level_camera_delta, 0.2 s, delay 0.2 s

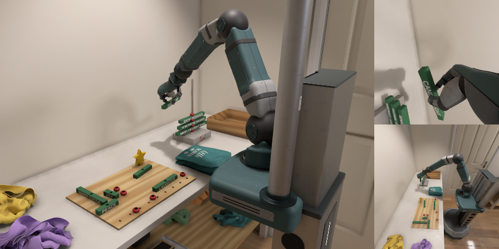R -83 386 1426, 21 81 55, -93 0 36, 6, tips 14 32 124, 15 62 125, 7 45 63. Base. Camera 1371, 0 33 94, 100 0 0

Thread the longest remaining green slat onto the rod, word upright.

R533416558499511500494t502509498i501491497m500500501 B500500500
